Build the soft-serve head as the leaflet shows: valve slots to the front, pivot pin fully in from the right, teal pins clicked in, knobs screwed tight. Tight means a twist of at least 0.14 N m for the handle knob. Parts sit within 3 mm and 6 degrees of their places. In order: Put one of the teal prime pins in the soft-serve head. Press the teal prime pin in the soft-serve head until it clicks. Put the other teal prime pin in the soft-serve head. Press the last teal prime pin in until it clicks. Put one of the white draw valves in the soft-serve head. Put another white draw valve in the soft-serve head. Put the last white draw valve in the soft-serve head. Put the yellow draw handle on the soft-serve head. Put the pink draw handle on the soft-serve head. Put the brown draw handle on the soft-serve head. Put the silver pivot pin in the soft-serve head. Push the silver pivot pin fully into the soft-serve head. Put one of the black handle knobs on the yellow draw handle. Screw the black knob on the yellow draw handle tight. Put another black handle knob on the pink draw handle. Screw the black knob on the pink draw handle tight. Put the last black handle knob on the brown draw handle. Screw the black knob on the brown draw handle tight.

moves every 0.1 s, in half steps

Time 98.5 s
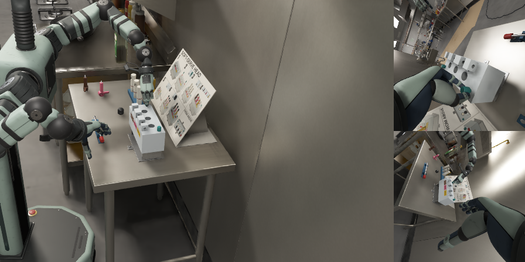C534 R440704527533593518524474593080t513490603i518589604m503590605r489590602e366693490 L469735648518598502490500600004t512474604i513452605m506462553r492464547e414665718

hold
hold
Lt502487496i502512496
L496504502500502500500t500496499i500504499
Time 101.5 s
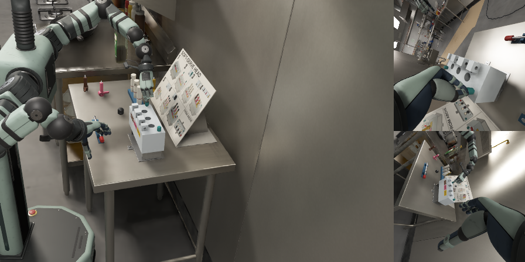C534 R440704526533593518524474593080t513490603i518589604m503590605r489590602e366693490 L469732648519598501491500600000t513467605i514456605m505464563r492466555e413663718

L496526514t501493497i501506498m500500498r500500499
L498524513r500500498
Lm500500497
Lr500500498
Lm500500498
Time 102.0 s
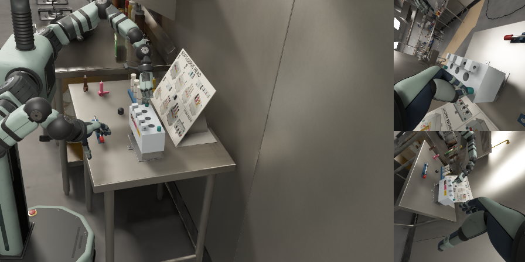C534 R440704526533593518524474593080t513490603i518589604m503590605r489590602e367693490 L469733649519598501491501600000t513466604i514455606m505464560r492466553e413664719

hold
Lr500500499
L497514511t501495498
L498500508t500503500i500499499r500499500
L497482506502498504500t500517502i499485501m500500502r500500502
L494462519503486501500t499527501i498476500m500500503r500500503
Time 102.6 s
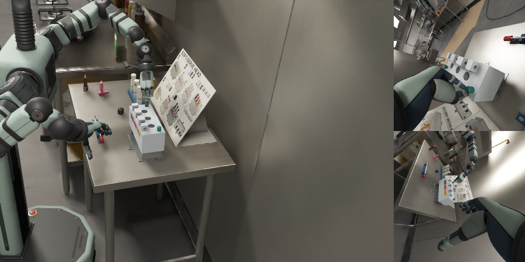C534 R440704527533593518524474593080t513490603i518589604m503590605r489590602e367693490 L469731650517598502489500599004t513473605i514449606m505464560r492466553e412663719

L487454539502474499500t500524501i499476500m500500502
L475468566504466498500i499485499m500500502e448498547
L471488589504462498500
L473498601504460498500
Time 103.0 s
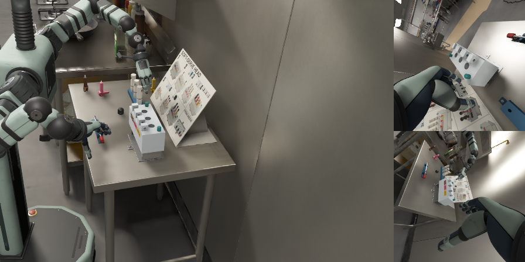C534 R440704527533593518524474593080t513490603i518589604m503590605r489590602e366693490 L464726665517598509464498593033t513492605i512429605m505464562r492466555e401662728

L474500603504460498500
L473500601504460498500
L473504600504460495500
L472512598504462495500
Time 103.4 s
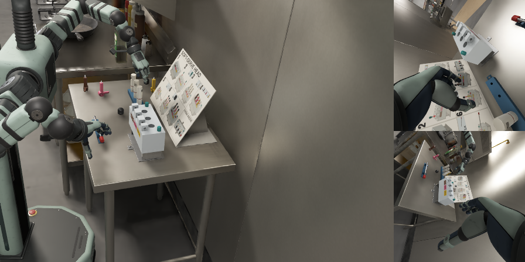C534 R440704527533593518524474593080t513490603i518589604m503590605r489590602e366693490 L460726684516598515441497581033t513493605i512429605m505464562r492466555e385668738

L472522595504462495500
L474532594505460493500
L475540591505460493500
L476542586505462493500
